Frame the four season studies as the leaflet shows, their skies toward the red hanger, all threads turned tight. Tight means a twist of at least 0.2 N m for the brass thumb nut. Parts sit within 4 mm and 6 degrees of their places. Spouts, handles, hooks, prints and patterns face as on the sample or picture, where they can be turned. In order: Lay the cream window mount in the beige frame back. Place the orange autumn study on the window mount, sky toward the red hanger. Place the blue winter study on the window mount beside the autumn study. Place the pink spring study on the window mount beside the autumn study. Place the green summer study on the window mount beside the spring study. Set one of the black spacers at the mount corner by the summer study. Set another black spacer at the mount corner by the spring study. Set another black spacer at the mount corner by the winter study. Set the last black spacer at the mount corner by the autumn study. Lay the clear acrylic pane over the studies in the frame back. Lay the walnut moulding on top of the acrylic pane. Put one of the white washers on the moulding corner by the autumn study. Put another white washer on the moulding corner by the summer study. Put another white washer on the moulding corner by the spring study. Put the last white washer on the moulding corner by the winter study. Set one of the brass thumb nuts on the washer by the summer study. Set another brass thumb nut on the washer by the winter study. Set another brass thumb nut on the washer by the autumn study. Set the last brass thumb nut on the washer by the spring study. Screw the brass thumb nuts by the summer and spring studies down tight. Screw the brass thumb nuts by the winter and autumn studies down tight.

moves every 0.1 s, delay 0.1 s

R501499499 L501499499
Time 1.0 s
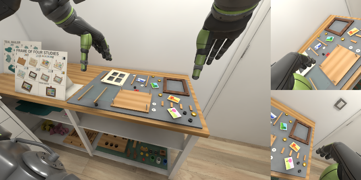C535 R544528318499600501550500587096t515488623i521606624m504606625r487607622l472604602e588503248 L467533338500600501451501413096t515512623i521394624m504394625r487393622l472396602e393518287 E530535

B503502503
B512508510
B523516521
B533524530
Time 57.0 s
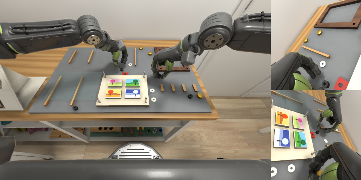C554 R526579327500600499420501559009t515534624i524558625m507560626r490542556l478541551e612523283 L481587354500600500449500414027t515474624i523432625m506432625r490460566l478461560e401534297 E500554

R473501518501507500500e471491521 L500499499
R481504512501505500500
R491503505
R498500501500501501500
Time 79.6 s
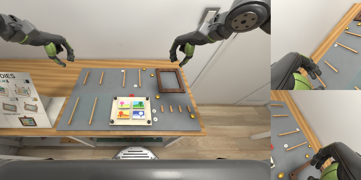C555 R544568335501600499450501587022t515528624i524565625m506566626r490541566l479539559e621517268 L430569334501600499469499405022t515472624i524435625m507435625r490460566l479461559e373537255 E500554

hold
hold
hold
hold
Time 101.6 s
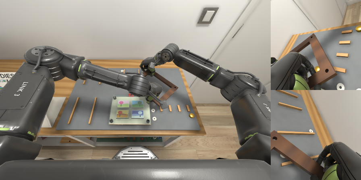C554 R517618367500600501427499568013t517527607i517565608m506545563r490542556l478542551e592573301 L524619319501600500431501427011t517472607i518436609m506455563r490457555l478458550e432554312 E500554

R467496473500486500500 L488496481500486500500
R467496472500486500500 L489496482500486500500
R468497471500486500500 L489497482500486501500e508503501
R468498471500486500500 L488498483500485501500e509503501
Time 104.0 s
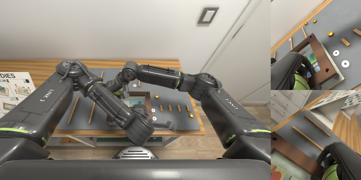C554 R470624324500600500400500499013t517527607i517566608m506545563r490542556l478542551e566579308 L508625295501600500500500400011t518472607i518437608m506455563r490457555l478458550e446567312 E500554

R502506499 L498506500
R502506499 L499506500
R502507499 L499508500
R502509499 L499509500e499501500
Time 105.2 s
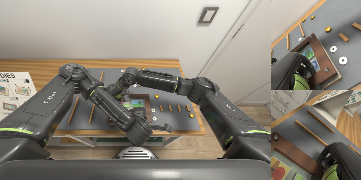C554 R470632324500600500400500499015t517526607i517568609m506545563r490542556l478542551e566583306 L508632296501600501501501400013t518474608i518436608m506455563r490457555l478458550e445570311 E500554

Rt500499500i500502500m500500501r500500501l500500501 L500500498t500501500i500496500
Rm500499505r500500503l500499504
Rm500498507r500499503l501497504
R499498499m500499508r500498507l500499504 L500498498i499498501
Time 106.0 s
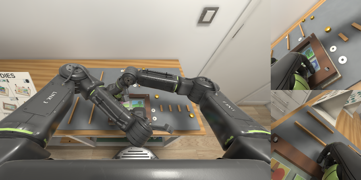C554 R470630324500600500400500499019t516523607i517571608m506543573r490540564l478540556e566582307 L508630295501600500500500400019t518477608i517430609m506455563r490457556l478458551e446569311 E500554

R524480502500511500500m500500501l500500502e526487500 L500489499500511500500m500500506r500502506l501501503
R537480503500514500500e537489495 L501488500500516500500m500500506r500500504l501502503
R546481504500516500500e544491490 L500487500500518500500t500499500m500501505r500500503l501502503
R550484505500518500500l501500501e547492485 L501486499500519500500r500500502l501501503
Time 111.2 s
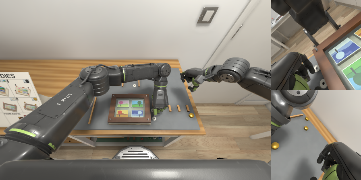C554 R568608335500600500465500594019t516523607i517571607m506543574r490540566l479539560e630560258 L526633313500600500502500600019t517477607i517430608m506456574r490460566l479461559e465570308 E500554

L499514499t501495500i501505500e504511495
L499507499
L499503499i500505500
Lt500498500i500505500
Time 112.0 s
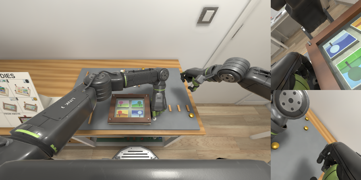C554 R568607335500600500465500594019t516523607i517571607m506543574r490540566l479539560e630560258 L526640313500600499502501600009t518471607i518438608m506456574r490460566l479461559e466575306 E500554

Lt500498498i500503498m500500499r500500499l500500499
Lt500497498i500504498m500500497r500500497l500500497
L499498499t500496499l501500497
L499493499m500500497r500500497
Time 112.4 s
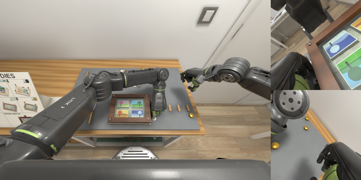C554 R568607335500600500465500594019t516523607i517571607m506543574r490540566l479539560e630560258 L526640313500600499502501600008t518470606i518439608m506456573r490460565l479461558e466575306 E500554

L498486498500498500500i501505497m500500497r500500497l501499498
L496474498500493500500i501505497m500500497l500500498
R498499498 L494465498500488499500m500500497r500500497l500500498
R493501494500502500500 L488458496500485500500i501505498m500500497l500500498
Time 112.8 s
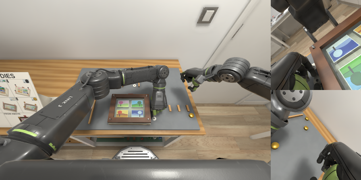C554 R568607335500600500465500594019t516523607i517571607m506543574r490540566l479539560e630560258 L525636313500600500499500600007t517470607i518439608m506456570r490460562l479460556e462573308 E500554

R486504488500506500500 L481454494500483500500e461480510
R477508480500509500500 L474455491500483500500m500500497r500499498l500499498e455478508
R470510475500512499500 L467460490499483500500
R464513472500515499500e489516524 L461467488499482500500
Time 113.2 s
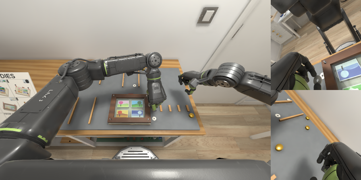C554 R563610331500600500473500596019t516523607i517571607m506543574r490540566l479539560e630561259 L518616311500600500474500596007t517470607i518439608m506456566r490460559l479460553e445565312 E500554

R461514474500516500500 L456474486499482500500m500499499r499498499l500499500
R458514479500517500500 L452482485499483500500
R457515482500517500500 L450490485500483500500
R459515479500516500500 L451500485500483500500e441498473
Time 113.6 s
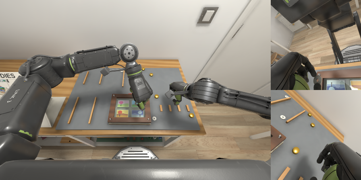C554 R547616320500600500496500600019t516523607i517571607m506543574r490540566l479539560e622571273 L500604305500600500449500586007t517470607i518439608m506455564r490458557l478459552e420562308 E500554

R462515472500515499500 L451508484499482500500e442501466
R470515468500513499500 L454517485499483501500e447506462
R476515466500512500500e461521521 L458525486500483501500e453507459
R487513472500509500500e473497524 L468532489500484500500e464508463
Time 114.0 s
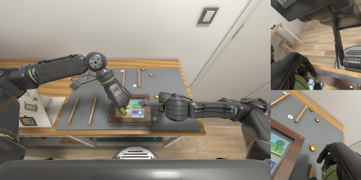C554 R532623309500600500517500598019t516523607i517571607m506543574r490540566l479539560e603587287 L480608299500600500429500570007t517470607i518439608m506455564r490458557l478459552e396562294 E500554

R496510481500506499500e484482524 L478535493500485500500
R502506490e493485514 L488531496500488500500
R502501497e498494504 L496522498500492500500
Re500499500 L499512499500496501500
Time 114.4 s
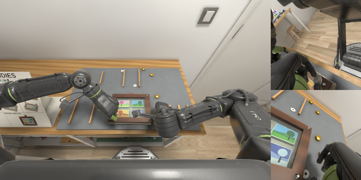C554 R528628301500600501527499596019t516523607i517571607m506543574r490540566l479539560e595584295 L470622296500600500415500553007t517470607i518439608m506455564r490458557l478459552e384566281 E500554

L500503499
hold
R500500499500501500500
hold
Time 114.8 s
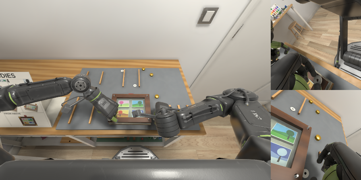C554 R528628301500600500527500596019t516523607i517571607m506543574r490540566l479539560e595584295 L469625296500600500413500550007t517470607i518439608m506455564r490458557l478459552e383567280 E500554

hold
hold
hold
R501499499 L502499499
R502499499 L502500500
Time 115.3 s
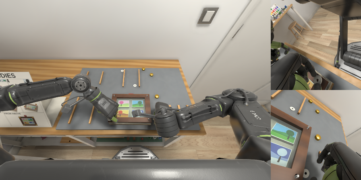C554 R528628301500600500528500596019t516523607i517571607m506543574r490540566l479539560e594584295 L469625296500600500413500550007t517470607i518439608m506455564r490458557l478459552e383567280 E500554

R502500499
L501499499
hold
hold
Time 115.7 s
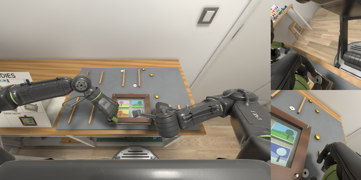C554 R529628301500600500528500596019t516523607i517571607m506543574r490540566l479539560e595584295 L470625296500600500413500550007t517470607i518439608m506455564r490458557l478459552e384567280 E500554

R500506499 L501500500
R499514499 L502500500
R499520499 L502500500
R498521499 L501501500
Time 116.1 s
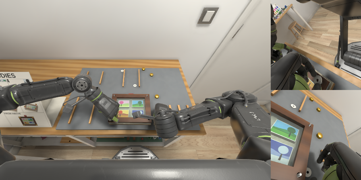C554 R528632301500600500528500596019t516523607i517571607m506543574r490540566l479539560e595586294 L470625296500600500413500550007t517470607i518439608m506455564r490458557l478459552e384567281 E500554

R499517499e501504497
R500512499t501505499i500495500e501501499 L500501499
R500506499 L500503499
R500503499 L501505499
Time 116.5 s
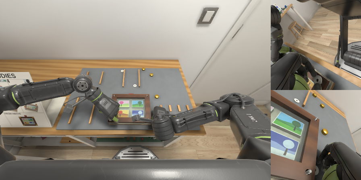C554 R528640301500600500528500596016t517525607i517569607m506543574r490540566l479539560e595588293 L470626296500600500413500550007t517470607i518439608m506455564r490458557l478459552e384568281 E500554

Ri500495500 L501504499
L500505498
Rt500501500i500496500 L501504498
Rt500503500i500495500 L501501498t500498498i501504498
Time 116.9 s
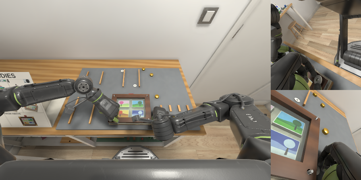C554 R528640301500600500528500596010t517528606i518564607m506543574r490540566l479539560e595588292 L470628296500600500413500550007t517470607i518439608m506455564r490458557l478459552e385569281 E500554

L501500498t500499499i500501499
Rt500504500i500495500 Lt500501500i500499500
Rt500500499i500499500 L501494499500499500500t500504501i500497500
R501499499t501502498i501497498m500500498r500500498l500501498 L501487502500498500500t500501500i500499500
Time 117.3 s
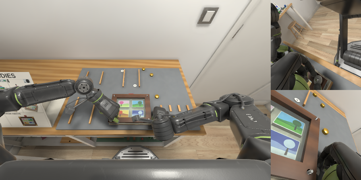C554 R528640301500600500528500596007t517530607i518561608m506543574r490540566l479539560e595588293 L470629296500600500413500550008t517470607i518439608m506455564r490458557l478459552e385569281 E500554

R501494500500498500500t501503498m500500497r500500497l501500497 L501485510500493500500t500504500i499494500m500500502r500501501l500501501
R500486503500497500500t501504499i501496498m500500497 L501488519500488500500t500505500i499492500m500501505r500500503l501502503
R497476511500493500500t500503499m500500497r500500497l501501497 L501492528500485500500m500501507r500500504l500501503
R494469519500489500500m500500497r500500497l501500497 L502494532500483500500t499503499m500501507r500501503
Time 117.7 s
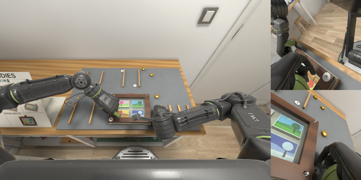C554 R527636302500600500524500597007t518531606i518562608m506543571r490540563l479539557e595587293 L470623302500600500408500538016t517475607i517432608m506456567r490458559l478460554e384567281 E500554

R491464528500485500500m500500497e509467511 L503496534500481500500m500500505r500500502l501502503
R490463534500483500500t499503498m500500497r500500497l500500498e510462510 L502498535501481500500m500500503r500500502l501501503
R488465540500483501500 L502499535501481500500m500500502r500500502l501501503
R487472541500483501500m500500497r500501498l500501498 L502500534501482500500r500500502
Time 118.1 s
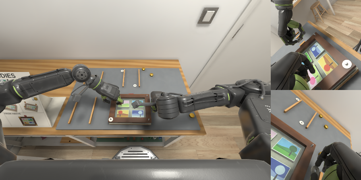C554 R524623313500600500505500600007t518531607i518562608m506543568r490540560l479539554e599574297 L471622315500600499401500515019t516477606i517429608m506456573r490459562l479461557e385567282 E500554

R488492538500483500500 L502500534500482501500r500500502
R490512532501485500500 L503500535500482501500r500500502l500500501e508498510
R494523519501488501500m500501499r499501499l500501499 L503501534501482500500e509496511
R498522507500491501500 L502501534501482500500r500501501
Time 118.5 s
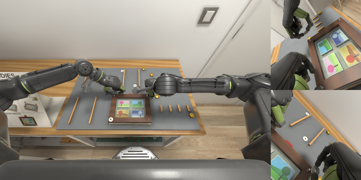C554 R519619329501600500481500598007t518531607i518562608m506544565r490541558l479540553e600567298 L472623331500600499401500488019t516477606i517429608m506456574r490459565l479461559e389567286 E500554

R500514500 L502501534501481500500
L502502534501481500500
L502503533501482500500
L502502534501482501500
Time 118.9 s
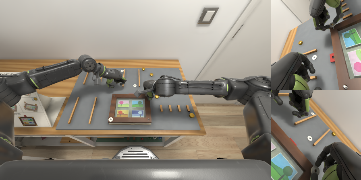C554 R518625331500600500473500596007t518531607i518562608m506544565r490542558l478541552e601570297 L472624348500600499409500458019t516477606i517429608m506456574r490460566l479461560e393566290 E500554

R501500499 L502502534500482501500
L503503534500482500500
L503503534501482500500
L502503534501481500500e520499514
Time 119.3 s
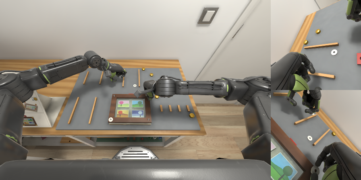C554 R518625331500600500473500596007t518531607i518562608m506544565r490542558l478541552e601570297 L473626363500600499424499435019t516477606i517429608m506456574r490460566l479461560e399567296 E500554

L502503534501481500500
L502504534501481501500
L502505533501482501500
L502505533501482500500
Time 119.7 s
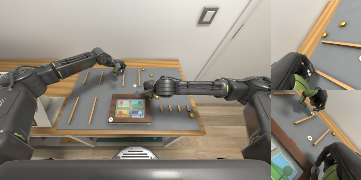C554 R518625331500600500474500596007t518531607i518562608m506544565r490542558l478541552e601570297 L474628378500600499445499417019t516477606i517429608m506456574r490460566l479461560e409567302 E500554

L502506531501483500500
L502507528501484501500
L501506521501487501500
L501505514501491500500
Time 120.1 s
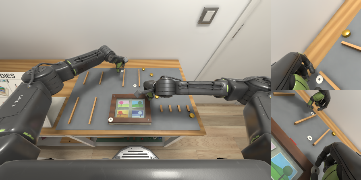C554 R518625331500600500474500596007t518531607i518562608m506544565r490542558l478541552e601570297 L474631391500600500467500406019t516477606i517429608m506456574r490460566l479461560e421569307 E500554

L500503506
L499500501500499500500
hold
hold
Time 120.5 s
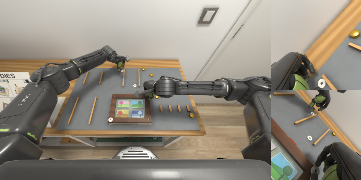C554 R518625331500600500474500596007t518531607i518562608m506544565r490542558l478541552e601570297 L474632394500600500472500404019t516477606i517429608m506456574r490460566l479461560e426570308 E500554

hold
hold
hold
L499499498
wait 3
L499507499
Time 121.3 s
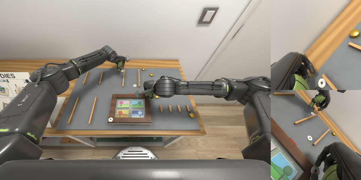C554 R518625331500600500474500596007t518531607i518562608m506544565r490542558l478541552e601570297 L474632394500600500472500404019t516477606i517429608m506456574r490460566l479461560e426570308 E500554

L498514499
L499516499
L500513499t501495500i500506500e507504500
L500507499
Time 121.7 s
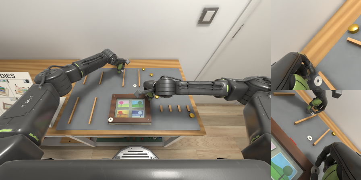C554 R518625331500600500474500596007t518531607i518562608m506544565r490542558l478541552e601570297 L474638394500600499472500404019t516477606i517429608m506456574r490460566l479461560e427572307 E500554

L500502499
Li501506500
Lt500499500i501506500
Lt500498500
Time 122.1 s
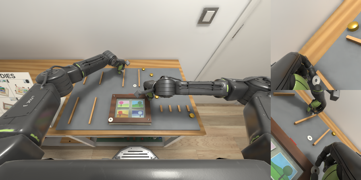C554 R518625331500600500474500596007t518531607i518562608m506544565r490542558l478541552e601570297 L474640394500600500472500404010t517472606i518437608m506456574r490460566l479461560e428573308 E500554

Lt500497500i500506500
Lt500496500i500506500
Lt500499499i500502499
Lt501496498i501504497m500500497r500500498l501499498
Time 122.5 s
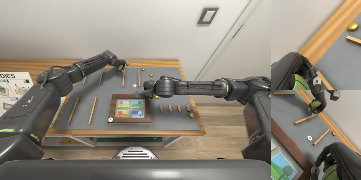C554 R518625331500600500474500596007t518531607i518562608m506544565r490542558l478541552e601570297 L474639394500600500472500404008t517471608i518441610m506457574r490460566l479461560e428573308 E500554

L499500498t501496497i501504496r500500497
L498498499t500495498i501506497m500500497l501500497
L496496499m500500497r500500497l500500497
L497493499
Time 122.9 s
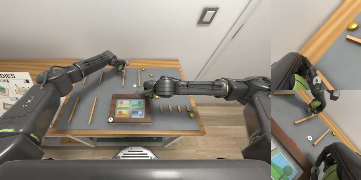C554 R518625331500600500474500596007t518531607i518562608m506544565r490542558l478541552e601570297 L473640394500600500472500404007t518470607i518439609m506456571r490460563l479461557e428573308 E500554

R499501499 L499489498m500500497r500500497l500500498
R499503499 L499484494m500500497r500500497l501499498
R500504499 L498480487500501500500
R500504499 L497480472500503500500m500500497r500499498l500499498
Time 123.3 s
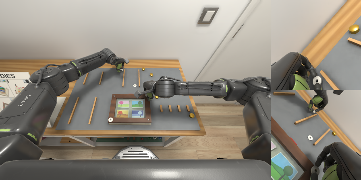C554 R518626331500600500474500596007t518531607i518562608m506544565r490542558l478541552e601571296 L473636393500600500472500404007t518470608i518439609m506456568r490460560l479461555e425571307 E500554

R500504499 L496481458500505500500
R499503499 L496483449500506500500e458490483
Rt500502499r500501500 L496486445499506500500t500496497m500499499r500499499l500499499e461491481
R500500499t500501500i500499500r500501500 L496490444499506500500e465493480
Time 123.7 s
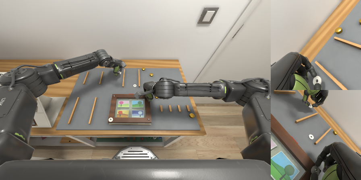C554 R518628331500600500474500596007t518531607i518562608m506544565r490542558l478541552e601572296 L472627375500600501465501406007t518470608i518439609m506456565r490459558l478460553e409567302 E500554

Rt500499500i500501500r500499500 L496491443499506500500
R500493499500499500500t500497500i500504500r500499500 L496493443499506500500
R499486502t500499500i500501500e500488504 L496494443499506500500
R492483512500496500500t499493500i499508500m500499504r500500502l500499502e494487508 L496497445499505500500
